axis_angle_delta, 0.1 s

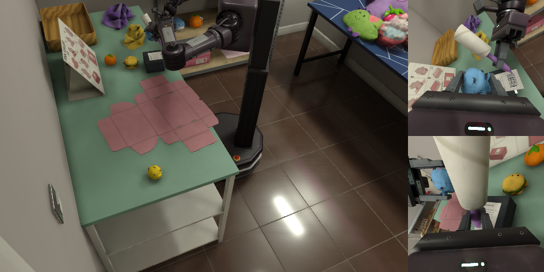R 493 -75 946, 18 88 -45, 66 -45 -61, 20. L 506 -5 1022, 58 -58 -57, -79 -21 -58, 59. Base. Camera 20 1576 2015, 6 -66 -75, -99 -14 4

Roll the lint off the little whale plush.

right position: -0.3 0.1 0.4; rotation: 0.65 -0.74 0.18 2.7; gripper: 0.0
left position: 0.0 0.0 0.1; rotation: -0.54 0.60 0.59 5.1; gripper: 5.8
base: 0.0 0.0 0.0
